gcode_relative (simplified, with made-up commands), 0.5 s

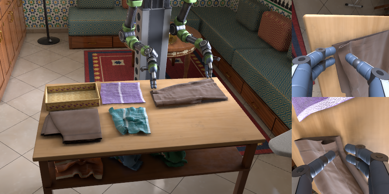R 462 -239 35, 55 -12 -83, -77 30 -56, 18, tips 0 -18 145, 12 17 146, -12 17 147. L 443 203 34, 55 -12 -83, 77 -31 55, 18, tips 0 18 145, 12 -17 147, -12 -17 147. Base. Camera 2071 -1035 1036, -78 36 -52, 39 92 5

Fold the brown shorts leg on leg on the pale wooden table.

T1 G91 G1 X-7.8 Y1.8 Z-0.3 A0.8 B2.5 C-0.2 S18.6
T2 G91 G1 X-4.6 Y1.1 Z0.1 A0.5 B2.3 C0.0 S18.5
